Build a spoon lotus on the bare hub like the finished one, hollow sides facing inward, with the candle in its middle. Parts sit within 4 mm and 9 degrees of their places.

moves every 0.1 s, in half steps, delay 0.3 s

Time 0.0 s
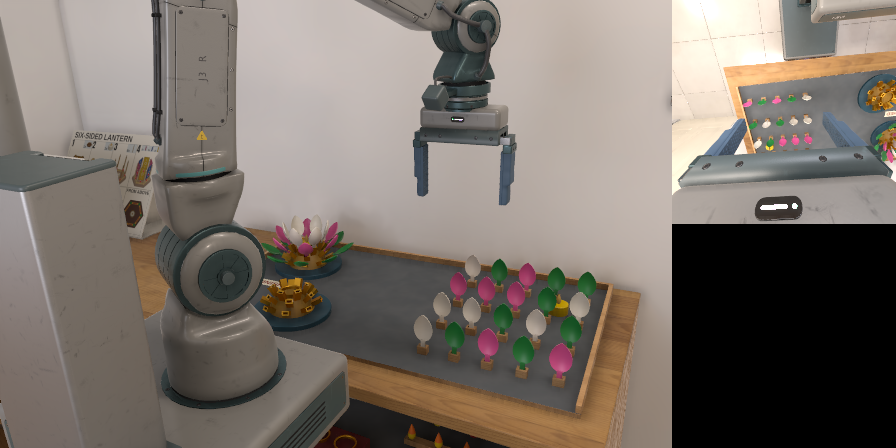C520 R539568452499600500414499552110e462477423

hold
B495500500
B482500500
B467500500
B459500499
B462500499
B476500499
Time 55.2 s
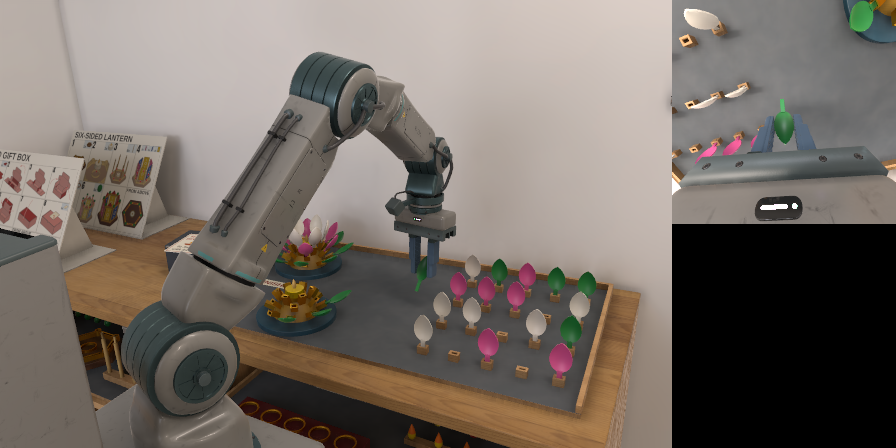C520 R533625513496600496426500567026e495528448

R395514536481512524500
R416512528484508520500
R444508516490506512500
R468508505495504507500
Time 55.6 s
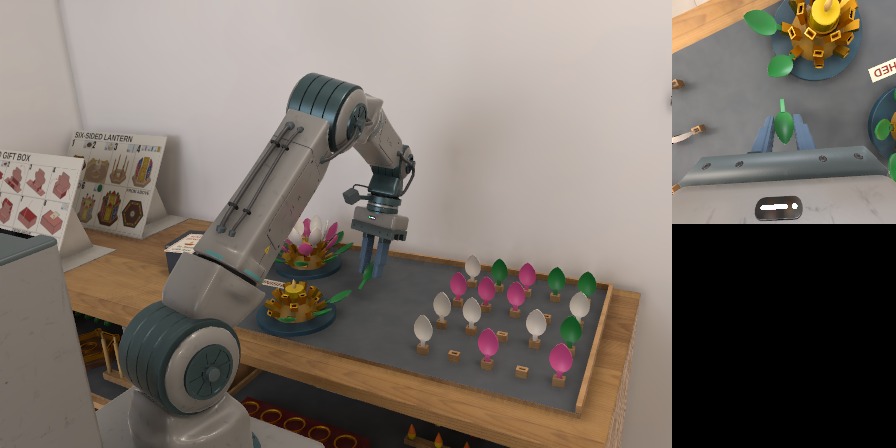C520 R504629523474594477434500575026e492536462

R485504497
R493504495
R496502499
R498502498
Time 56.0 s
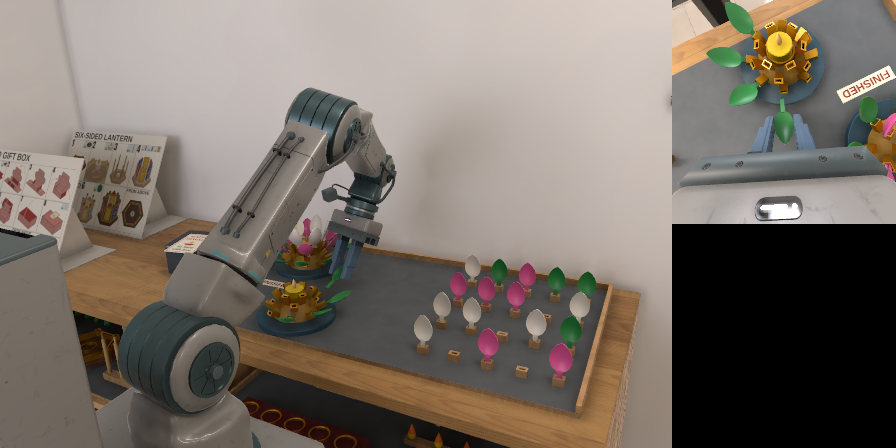C520 R491631527463588470437500578026e490541467

hold
hold
hold
R496502499500502502500
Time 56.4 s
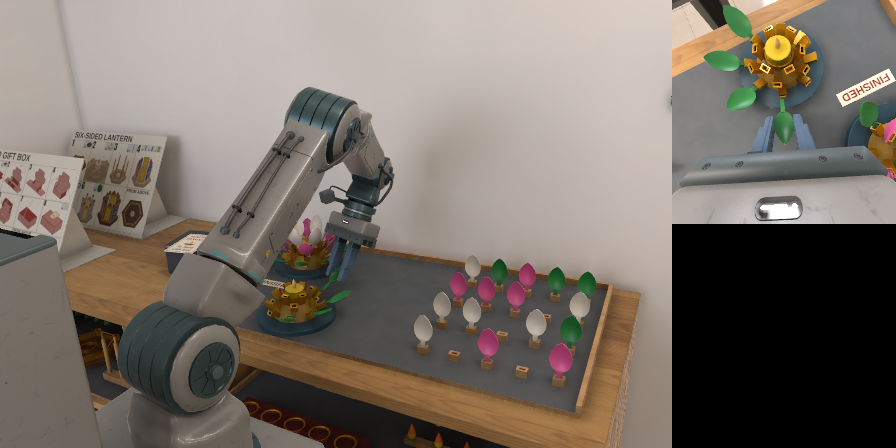C520 R490632527463588471438500578026e490541467

R493506495501502506500
R491506494501502504500
R491506494
R488506492
R490508490
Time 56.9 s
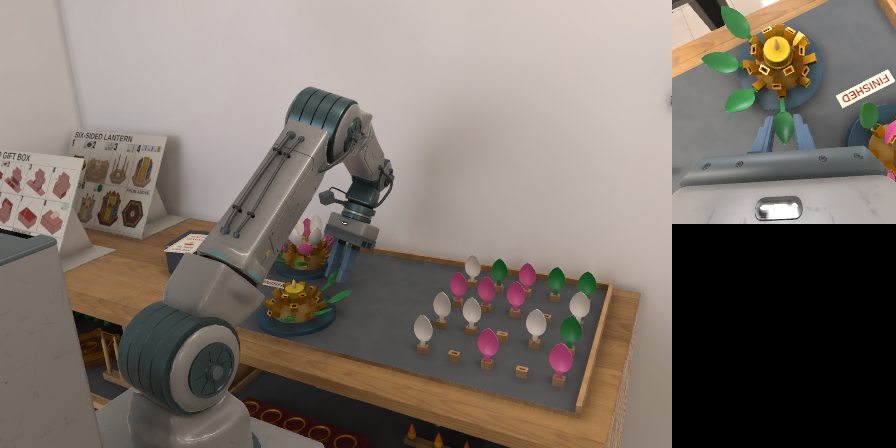C520 R489632526461588471438498579026e491541467

R490508490e507496492
R492506491e507498494
R495504495
hold
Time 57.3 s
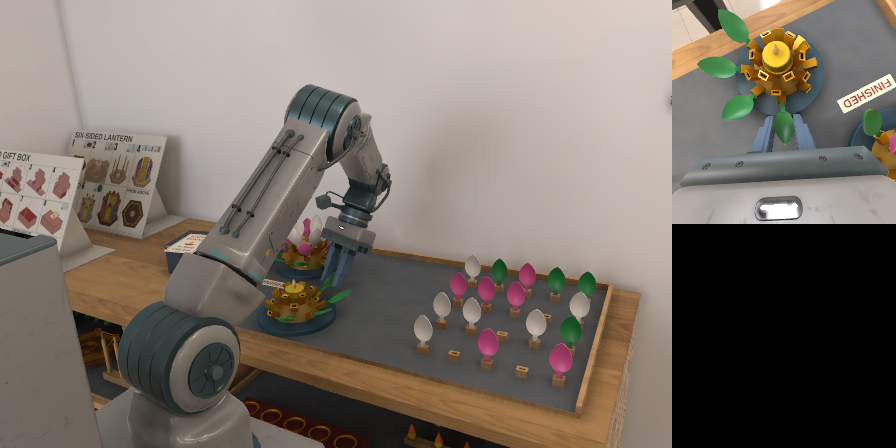C520 R487634524461587471439498579026e490540466

hold
R498500498500500502513
hold
hold
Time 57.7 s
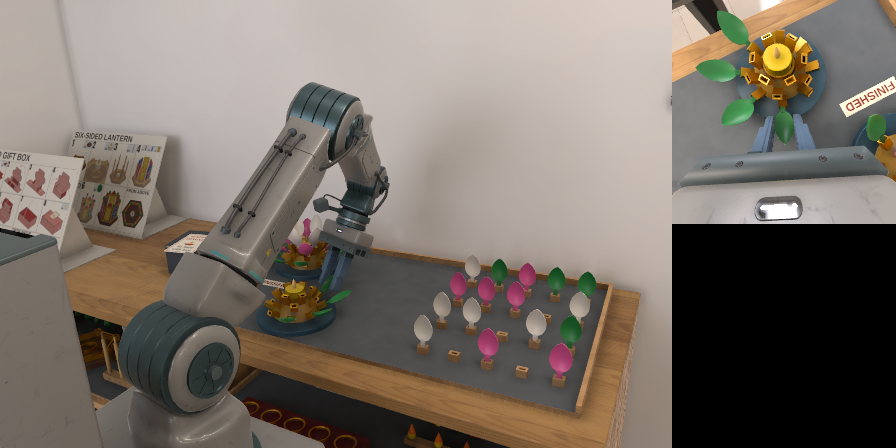C520 R486635523461588472439498579026e491539465

hold
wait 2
R508484507
R515466511
R519458512
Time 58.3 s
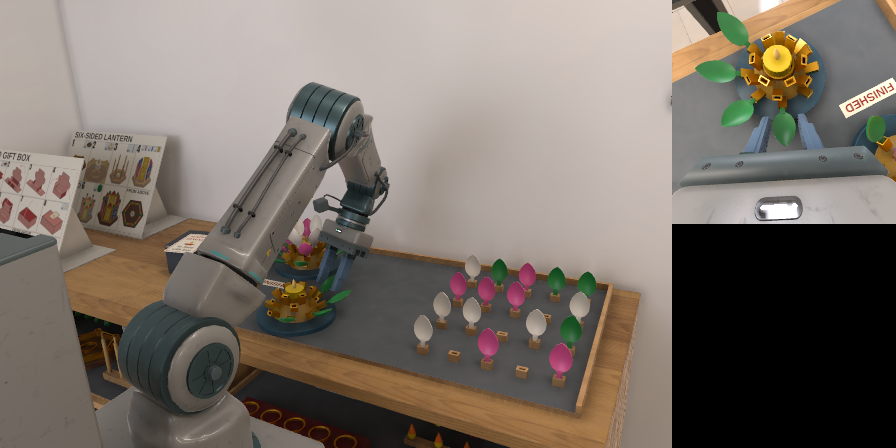C520 R485635523460587472439498579039e491539465

R519460510
R517474505500500498500
R517490494501498496500
R536494476505496493500
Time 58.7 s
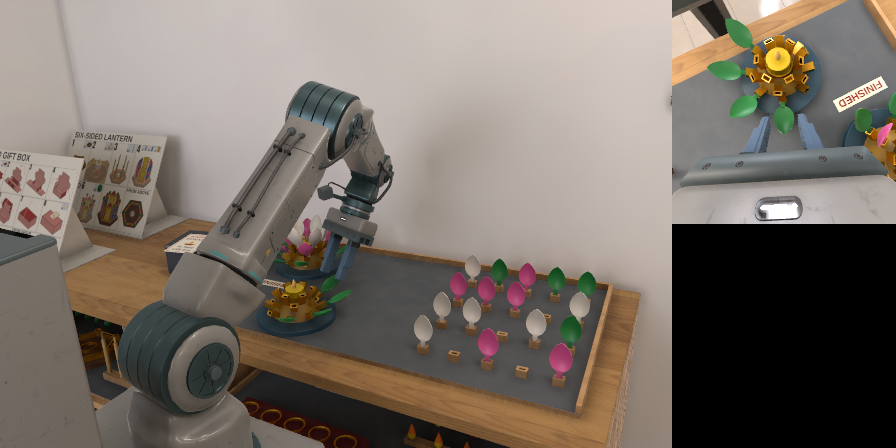C520 R488629525460587472439497579039e491539465

R561490459510494488500
R586486443515490483500
R599486434518488480500
R608486428518488478500
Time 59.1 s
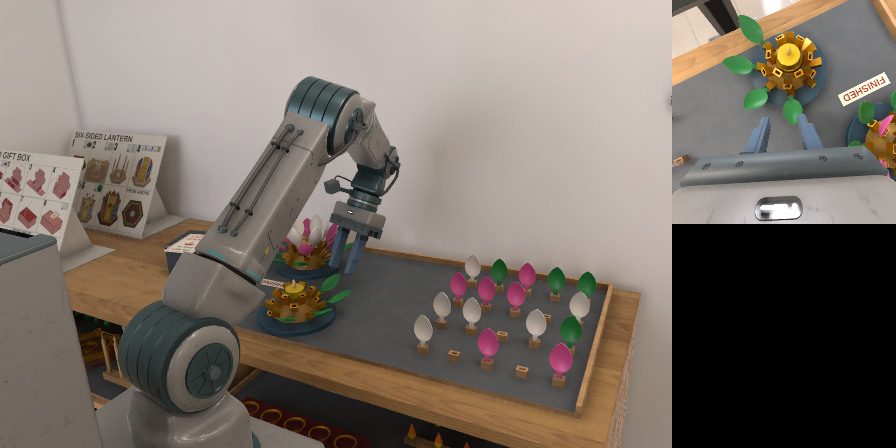C520 R493626524463589473438498578039e491537463

R610486428520488477500
R608488428520488479500
R608490428520488479500e508472431
R608492430520488479500
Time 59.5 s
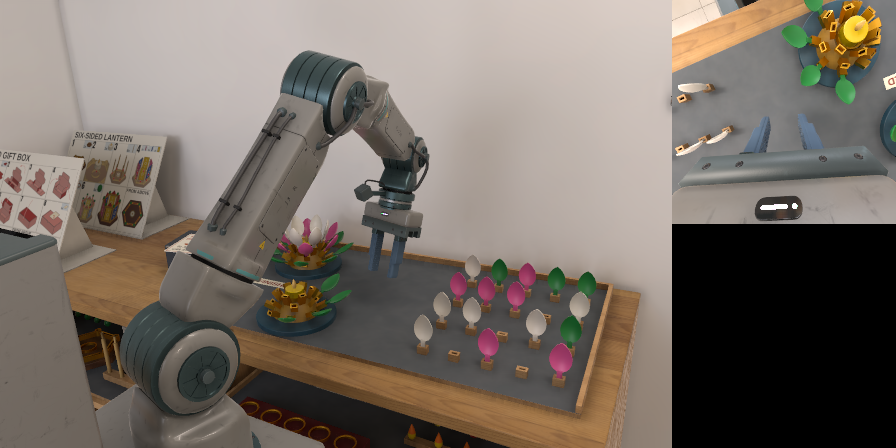C520 R516622509480596483431498572039e492527450

R606494431521488481500
R606494431521488481500
R608496430521488481500
R608498430523488481500
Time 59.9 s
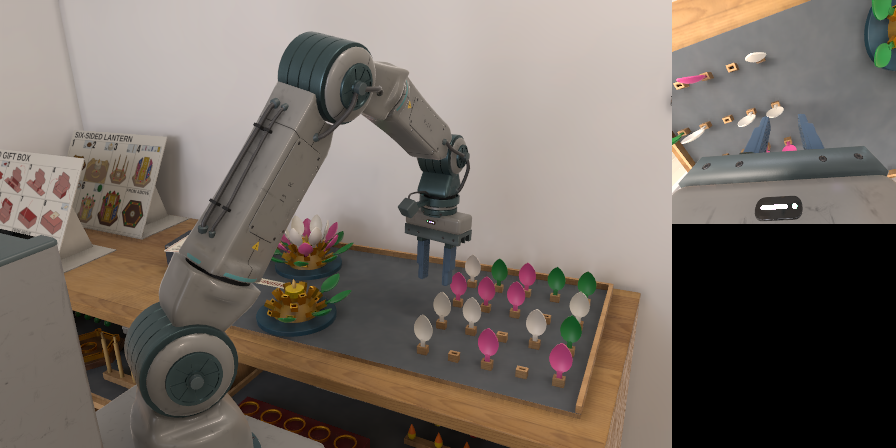C520 R539621494495600498424498565039e493521435

R606500431523488481500
R604502431523488483500
R601504434523488485500e544520425
R590512442519490486500
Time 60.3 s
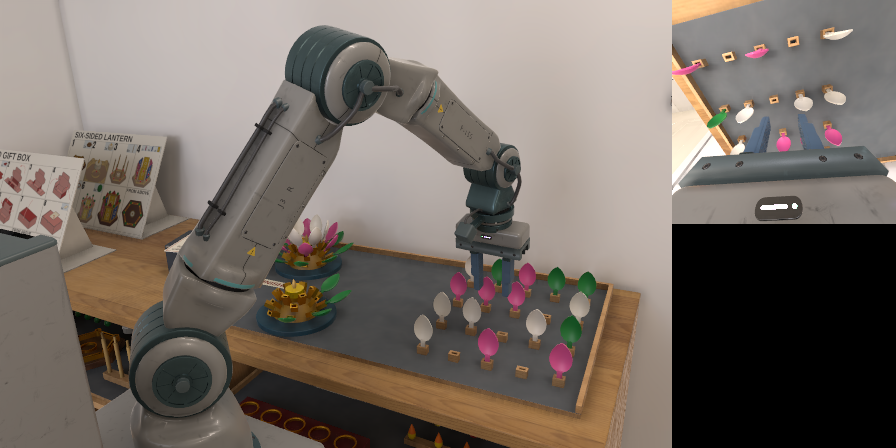C520 R559620481506599512419498559039e497519423

R574522454516492488500
R546530476511494494500
R524532489505498497500
R510524498502500498500
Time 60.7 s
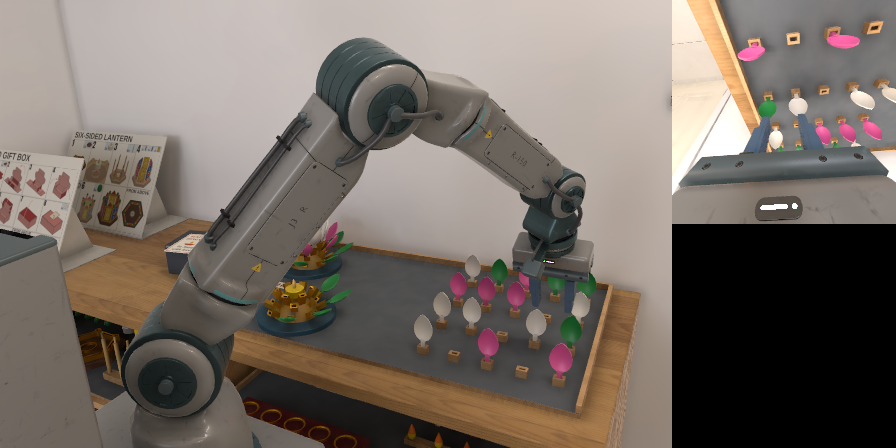C520 R580621467516595528414499552039e505523409

R503512504
R500506502
R500502502
hold
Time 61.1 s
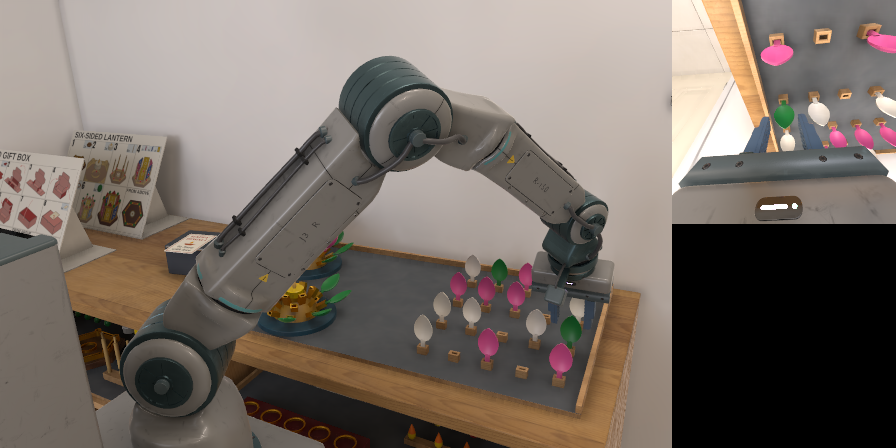C520 R586627464518592534413499549039e511528404

R500500500
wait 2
R500506502515500493500
R501510504528500486500
R502516502533500483500
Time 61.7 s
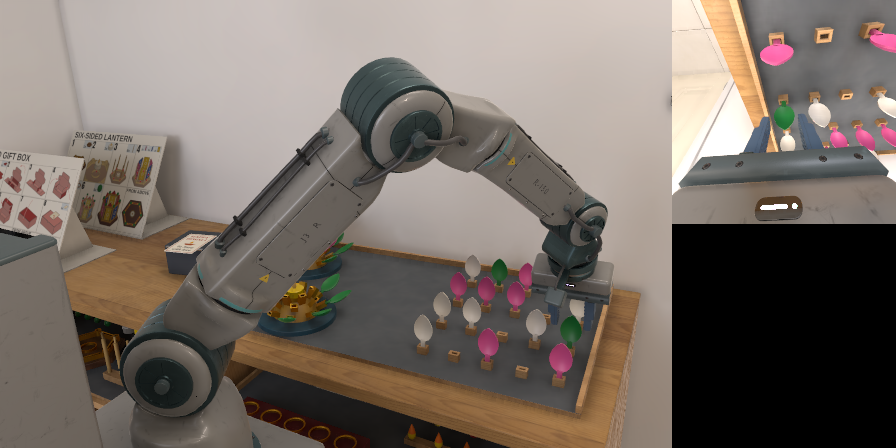C520 R587628464518592534413499549039e511528405

R504518507531500481500
R506522511525500484500
R506518511518500490496
R504512509511500496500
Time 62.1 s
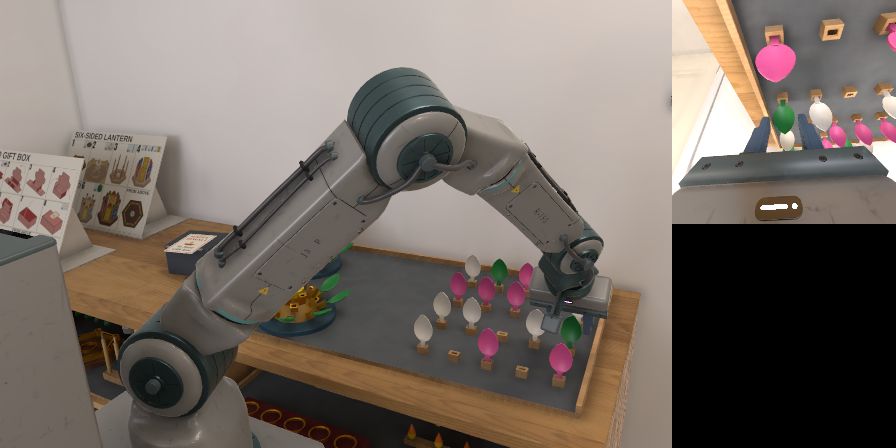C520 R587631465527582550413499549039e513530395

R503506505
hold
R500502502
R498500500500500500496
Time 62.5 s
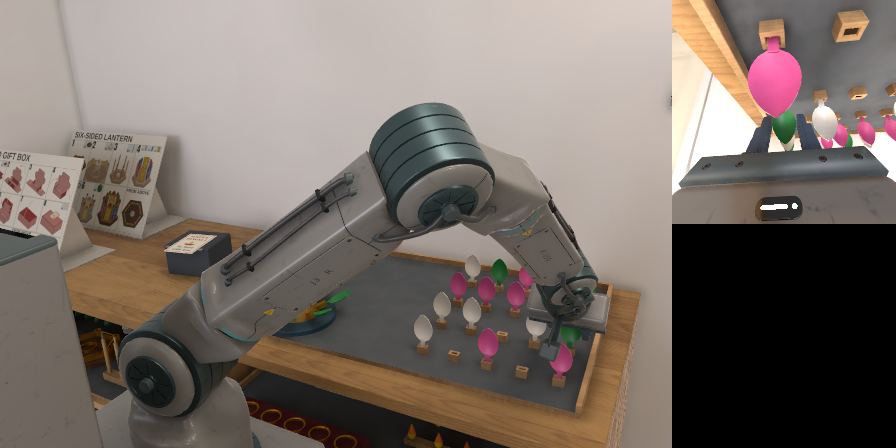C520 R588634467532574559413498549035e517537384

hold
R500500500500500500496
hold
hold
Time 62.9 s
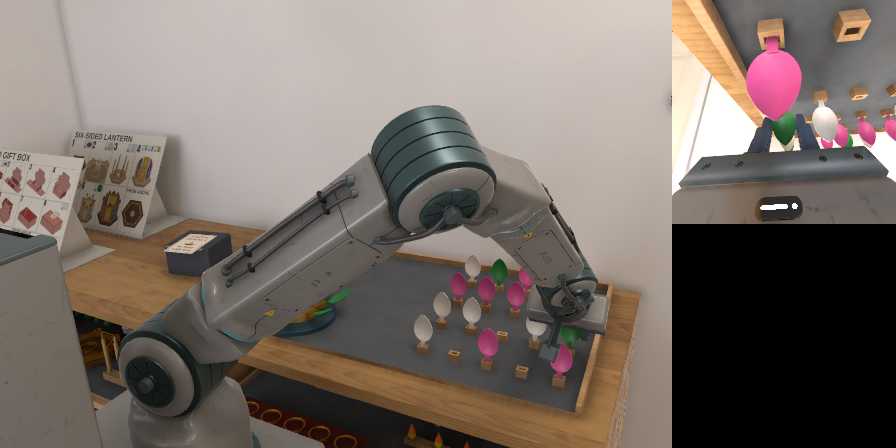C520 R588634467532574559413498549032e517538384

R500500500500500500496
hold
R500500500500500500496
hold
R500496500500500500496
R500480500
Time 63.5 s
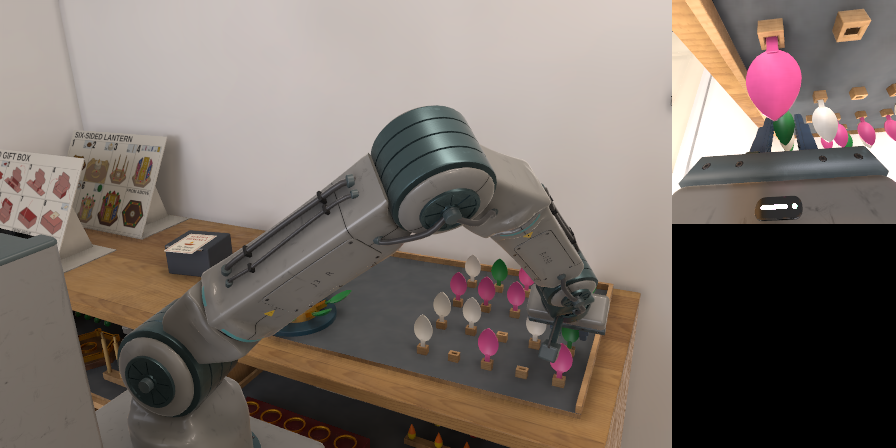C520 R588634467532574559413498549029e517538384

R500458500
R500426500500500500496
R498404500
R491412504498498500500
R484438512496498501500
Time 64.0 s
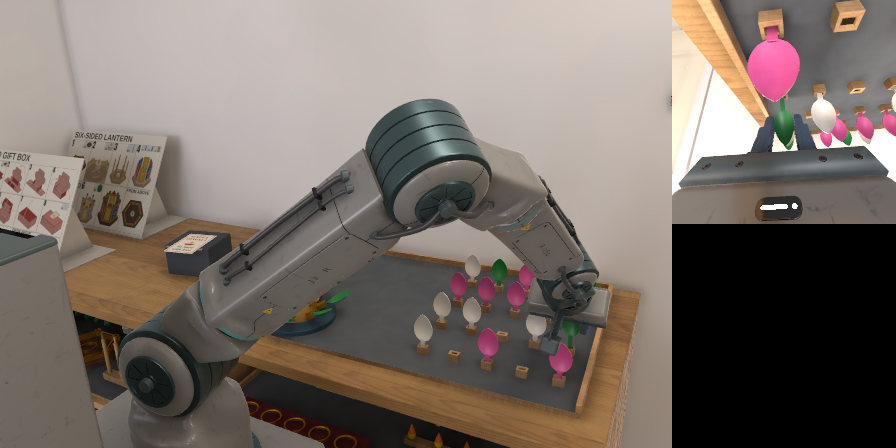C520 R588630467532574559413498549027e515536384

R463470526491496504500
R435492542485494507500
R410500558480490510500
R394504567476488513500
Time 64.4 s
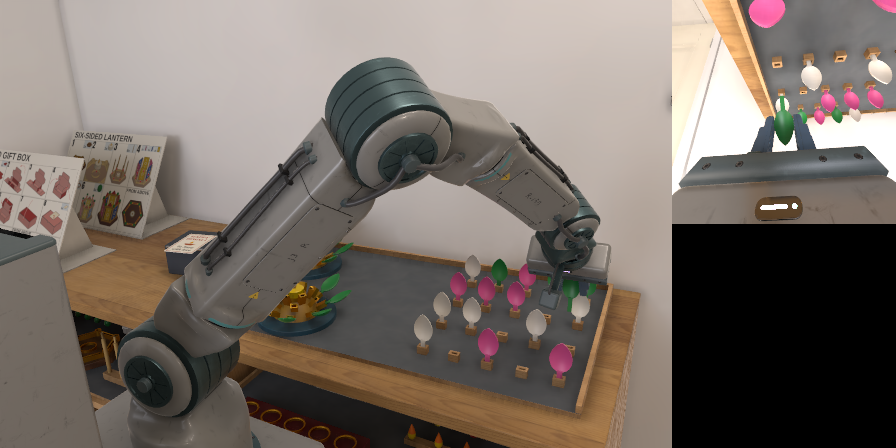C520 R587613468532575558413499549026e507526386

R386504571474488514500
R384506571474490512500
R384506571474490512500
R384508571474488512500
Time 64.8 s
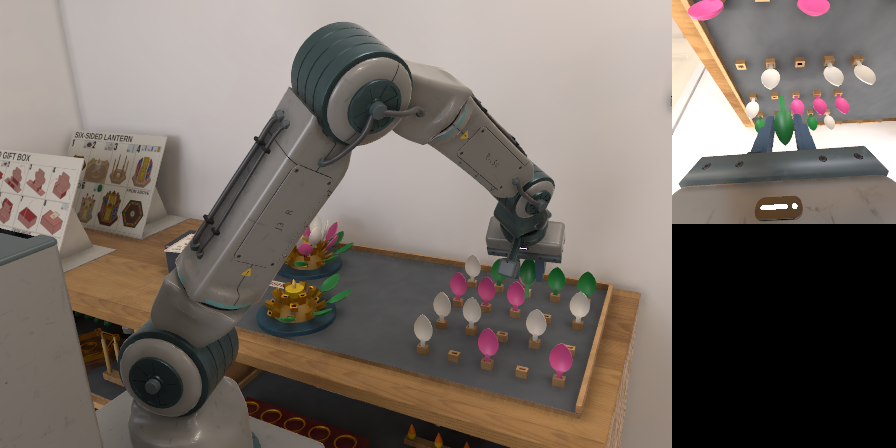C520 R572612477524583551410499544026e498518400

R384508571471488510500
R386510571471488510500
R386510573473488510500e489510566
R386514571473488510500e495518566
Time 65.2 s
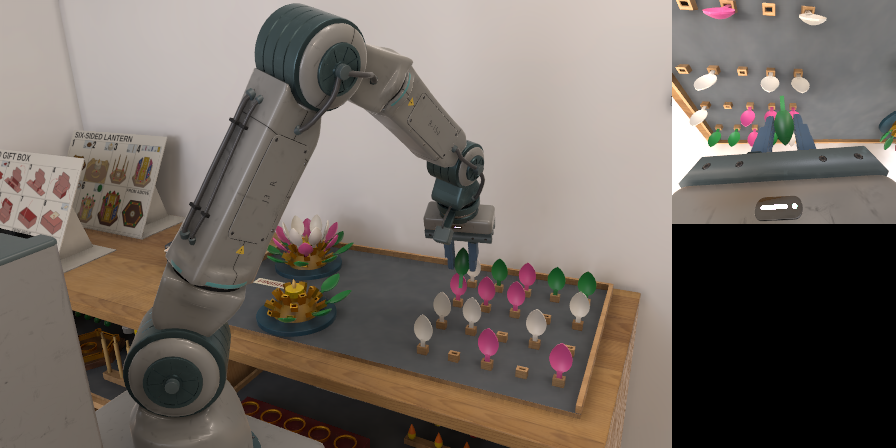C520 R545613494511594533407499536026e489513417

R386514569471488508500e495524575
R384514571471488508500e495530583
R386516571473488506500e494536587
R388518570473488506500
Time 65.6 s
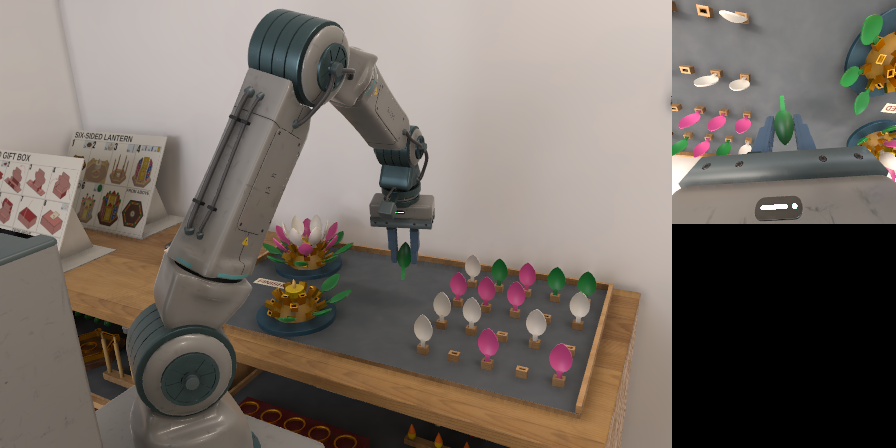C520 R524615507504599517404499529026e486515431

R388520568473488506500
R392526568473490506500
R406540557476490503500
R424552545482492502500
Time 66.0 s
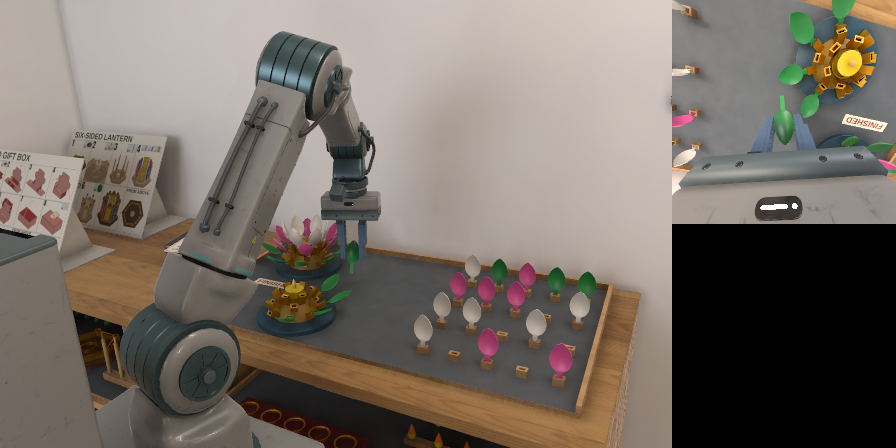C520 R496619524498600493402499519026e484522450

R450546525488496502500
R475532509494498501500
R493518497
R497508495
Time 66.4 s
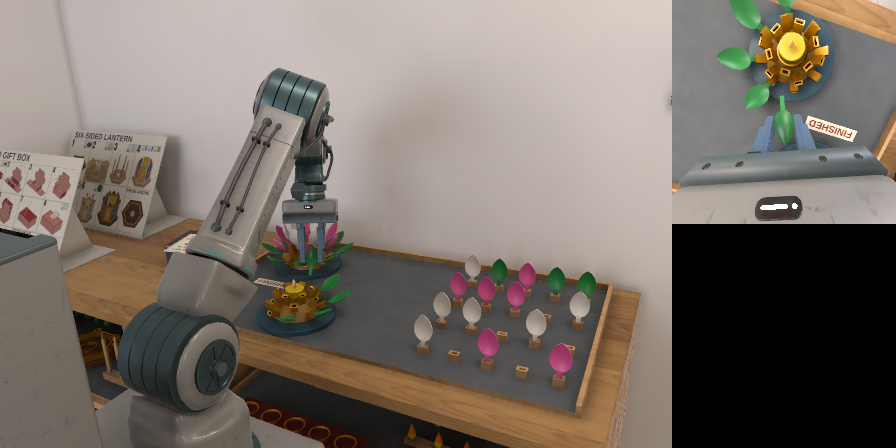C520 R476627536497597475401500512026e479535469

R499504494
hold
R502500498
hold
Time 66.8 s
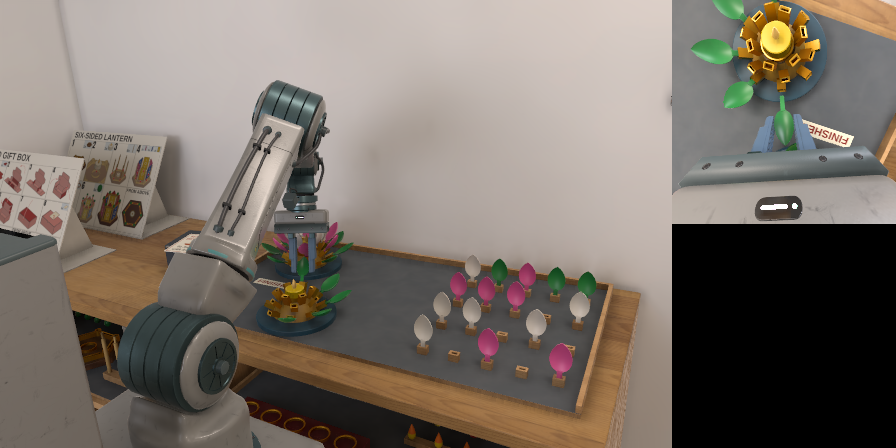C520 R473632537497596472401500511026e478539473

hold
hold
R499502496498500502500
R500504492499500504500
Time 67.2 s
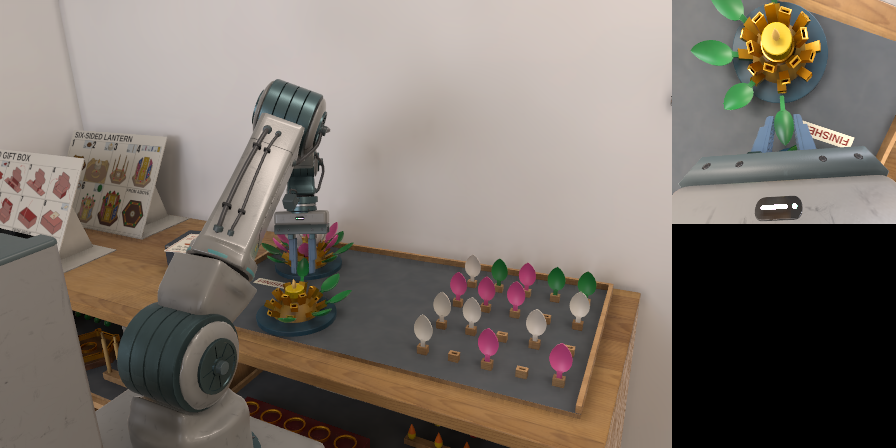C520 R473632536497596472401500511026e478538472

R500506490
R500506488
R499506486
R499508484
R499506486
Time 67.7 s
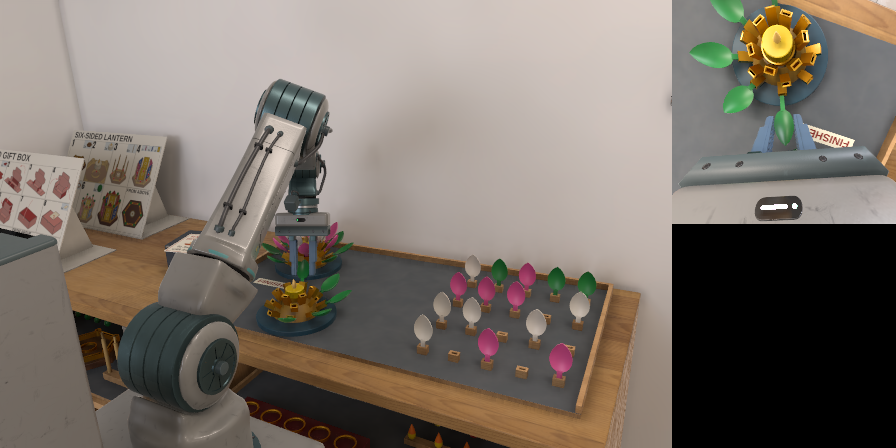C520 R473633535495596472401498511026e479538472

R498506488
hold
hold
hold
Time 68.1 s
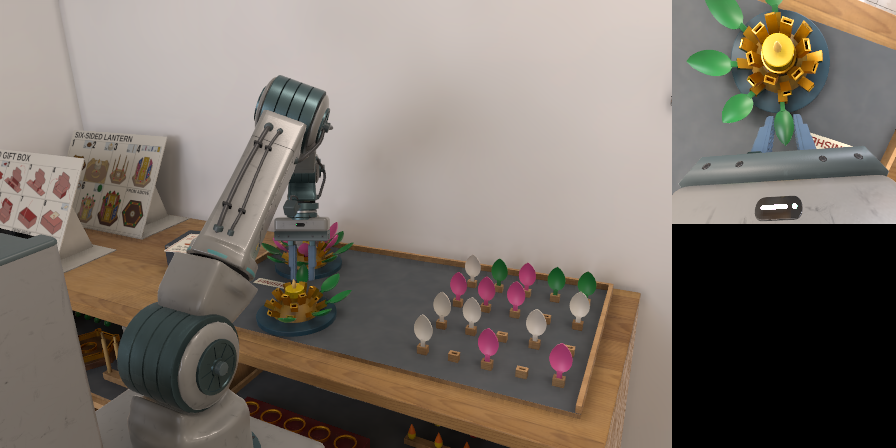C520 R472634532495596472401498511026e479537470

R500500498500500500513
hold
hold
hold
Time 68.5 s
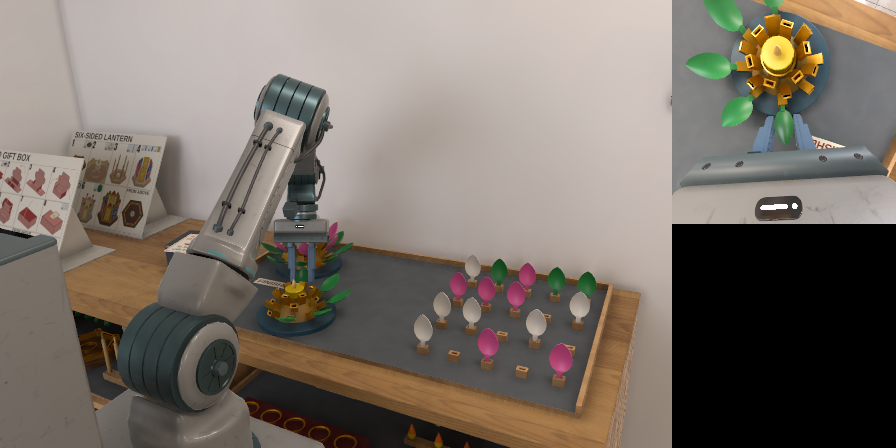C520 R472635531495596472401498511026e479536470

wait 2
R501482506
R502462512
R503452514
R504458511
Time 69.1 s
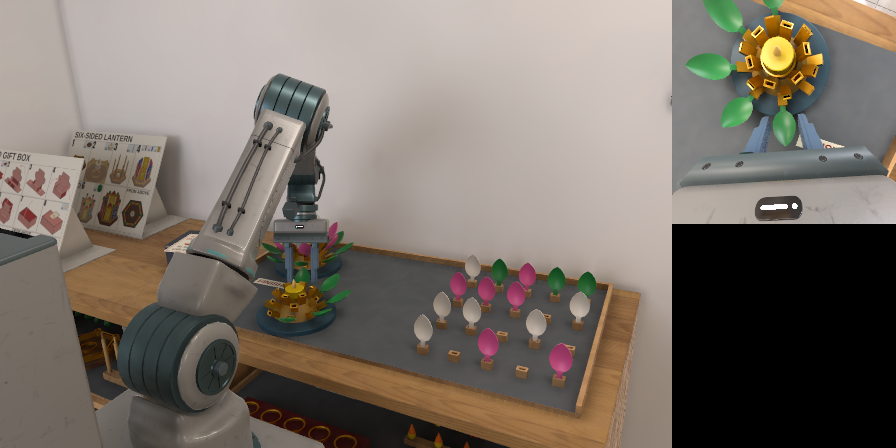C520 R472634531495596472401498511039e479536470

R508474507
R516490501504502499500
R542500497508506500500
R570500494514508499500e534488468
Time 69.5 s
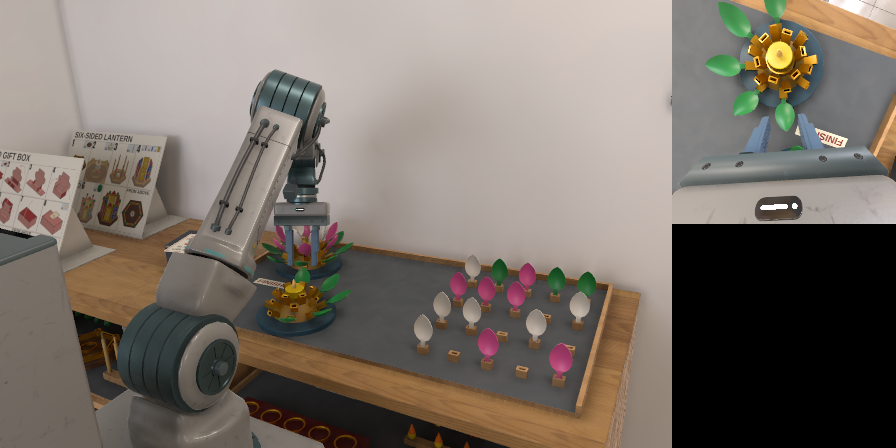C520 R473626534495596472401498511039e478535469

R598502490520510496500
R614500488522512495500
R622500489523514495500
R625500490525516495500
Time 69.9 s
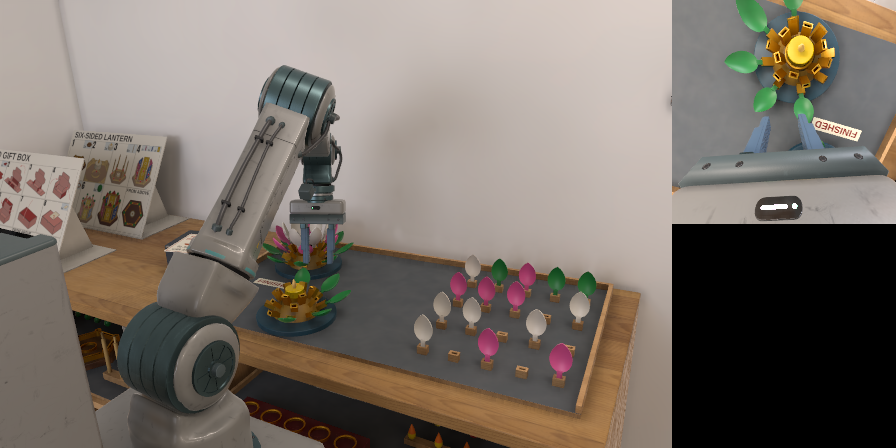C520 R484625533494598479401498515039e482533465

R626500488525514493500
R626500488523514491500
R627500490523514491500
R624500488523514491500e545510462
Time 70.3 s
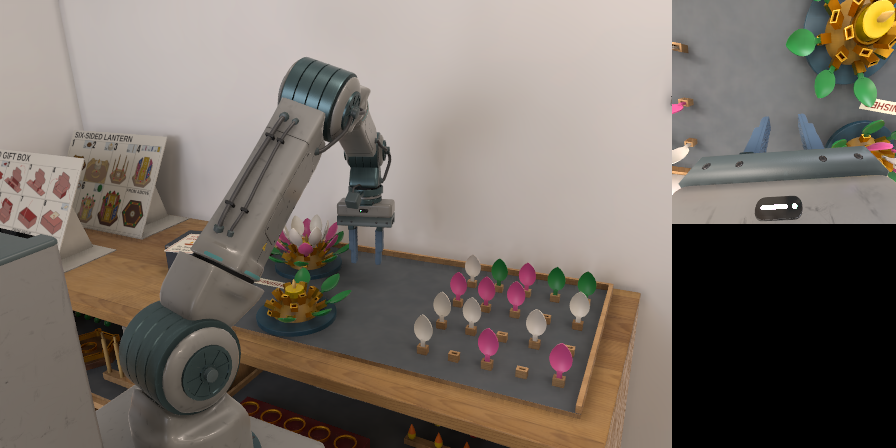C520 R510625531497600497403498526039e490530456

R626498488523514491500
R626498488523516491500
R624498488524514489500
R622498489522514487500
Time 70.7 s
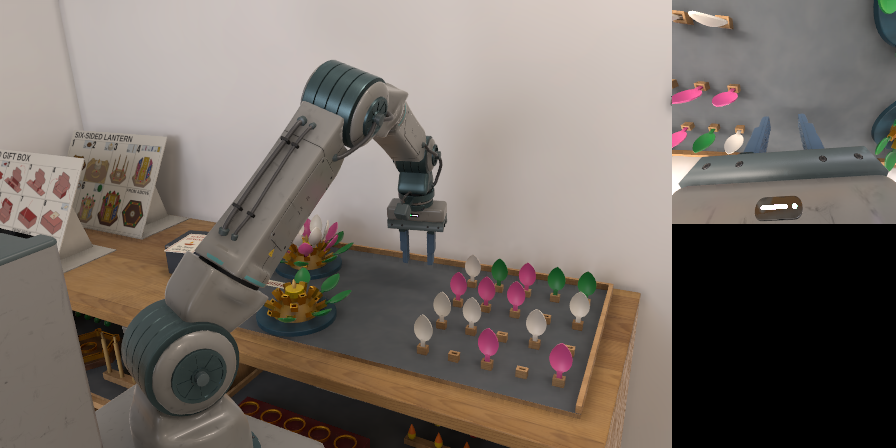C520 R536626528504599514406499535039e499531448

R608500490518512490500
R587506494515510493500
R557508498511508494500
R531510502
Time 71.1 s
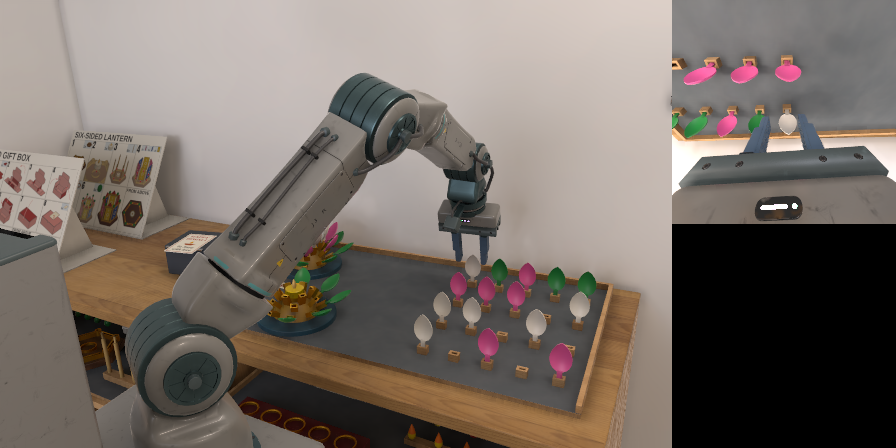C520 R562625526513595528410499545039e507535442

R511510504
R503510504
R500504502
hold
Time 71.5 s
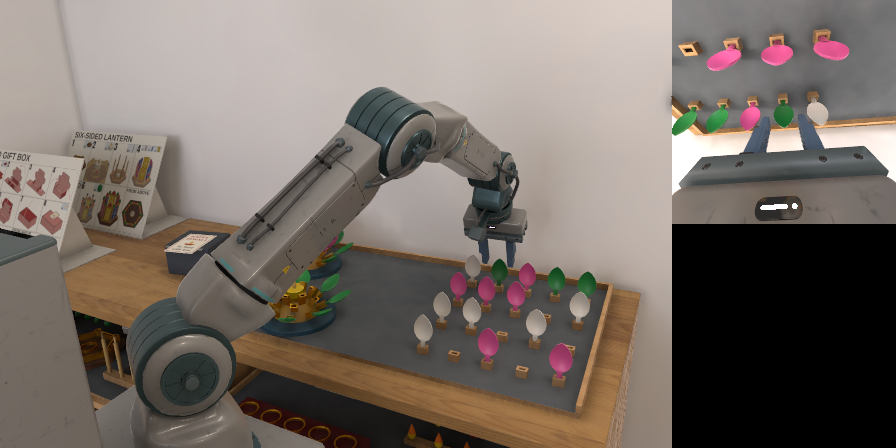C520 R573627525518593534413499548039e512540441

hold
R500500500
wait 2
R500506502505500497500
R503512504509500496500
R504522507507502496500
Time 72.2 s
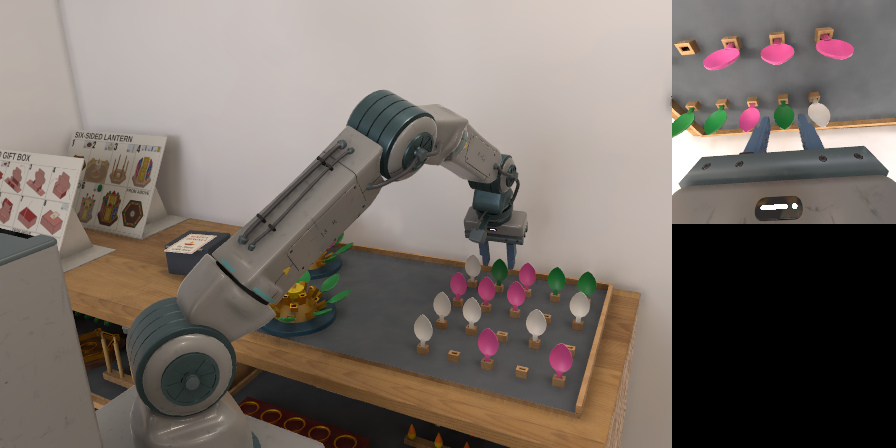C520 R573628526518593533412499548039e513541441

R507530513505502497497
R505528513
R504518507
hold
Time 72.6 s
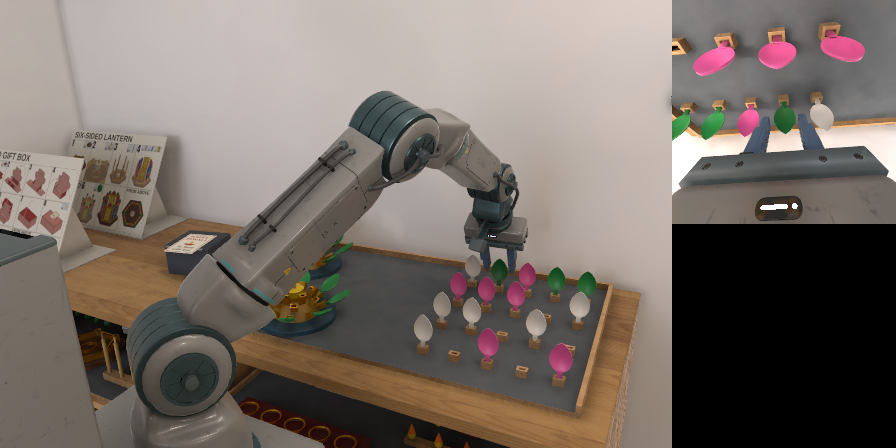C520 R574631527520591538413499549039e513541440

hold
R502500500500500500496
hold
R500500500500500500496
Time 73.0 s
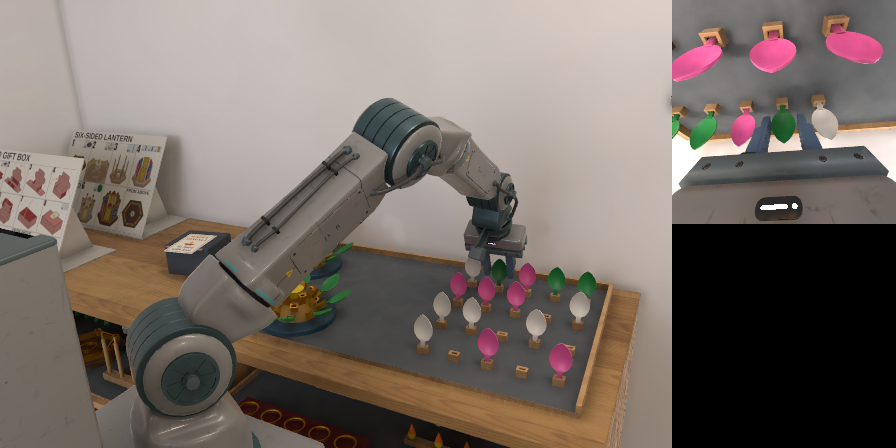C520 R575635529521590538413499549036e515544442

hold
hold
R500500500500500500496
hold
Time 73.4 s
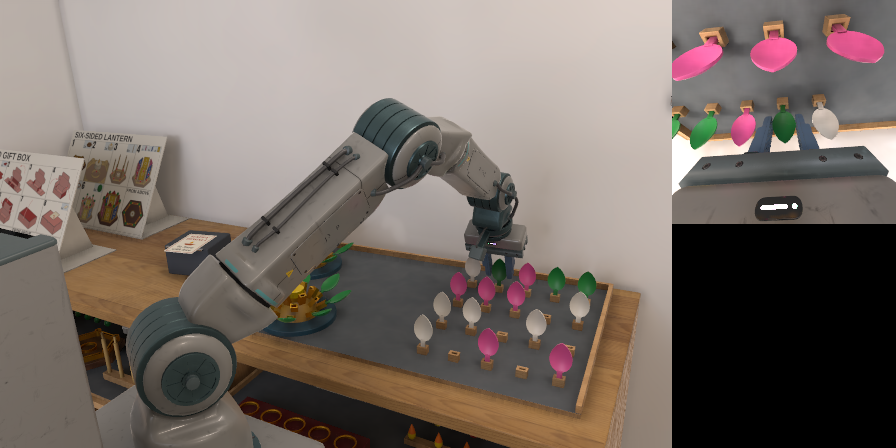C520 R575635529521590538413499549031e515544442

R500500500500500500496
hold
R500496498500500500496
R500480498
R500462500
R500448500500500500496
